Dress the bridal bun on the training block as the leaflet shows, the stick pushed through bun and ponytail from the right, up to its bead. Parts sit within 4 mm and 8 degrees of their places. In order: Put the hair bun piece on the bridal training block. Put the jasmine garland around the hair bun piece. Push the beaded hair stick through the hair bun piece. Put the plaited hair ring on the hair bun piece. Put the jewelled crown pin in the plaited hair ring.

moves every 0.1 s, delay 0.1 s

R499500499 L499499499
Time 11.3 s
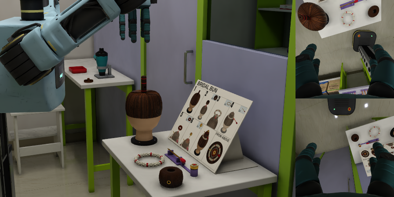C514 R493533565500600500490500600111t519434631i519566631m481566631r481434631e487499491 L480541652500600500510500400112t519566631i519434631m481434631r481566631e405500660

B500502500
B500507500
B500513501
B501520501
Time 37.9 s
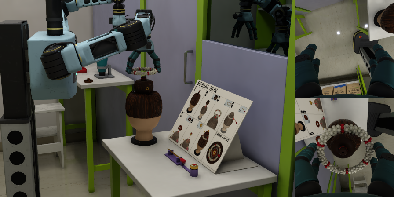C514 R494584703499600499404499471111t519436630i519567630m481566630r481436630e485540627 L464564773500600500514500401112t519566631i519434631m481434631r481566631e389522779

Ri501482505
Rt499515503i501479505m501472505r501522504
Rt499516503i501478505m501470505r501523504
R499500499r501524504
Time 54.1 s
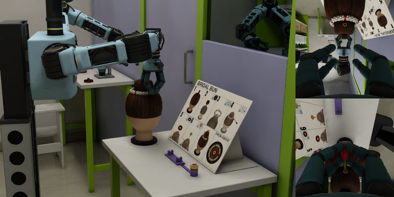C514 R504602683500600499408500461002t519491631i519509631m481510631r481490631e490548608 L481579735540538416590500543036t518526631i519474631m481474631r481526631e389527782

Rt499504499m500504501r500496501
Rm500504501r500496501
Rm500504501r500496501
Rm500504501r500496501
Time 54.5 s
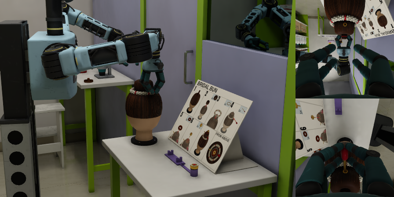C514 R504602682500600499408500461002t519491631i519509631m481514631r481486632e490548608 L481579735540538416590500543036t518526631i519474631m481474631r481526631e389527782

Rm500504501r500496501
Rm500504501r500496501
hold
hold
R498499501503500501500m500513502r500487502
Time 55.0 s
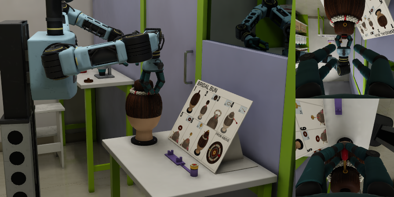C514 R504602682500600499408500461001t518491631i519509631m481519633r481481633e490548608 L481579735540538416590500543036t518526631i519474631m481474631r481526631e389527782

R497498503506500503500
R496498505511500504500m500513501r500487501
R496497507514500506500m500513500r500487500
R496497508514500505500m500513500r500487500
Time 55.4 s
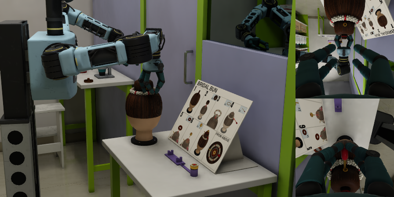C514 R504601683498600505408500461001t518491631i519509631m481530635r481470635e490549606 L481579735540538416590500543036t518526631i519474631m481474631r481526631e389527782

R495497509511500505500m500513499r500487499
R494498511508500503500
R493499514 L498500500
R492499514
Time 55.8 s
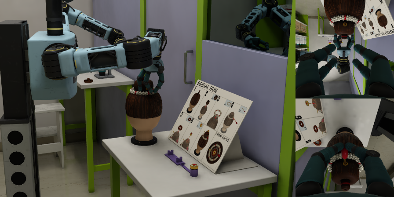C514 R503601686493598517408500461001t518491631i519508631m481544634r481456634e490552602 L481579735540538416590500543036t518526631i519474631m481474631r481526631e389527782

R493499513
R495499509
hold
hold
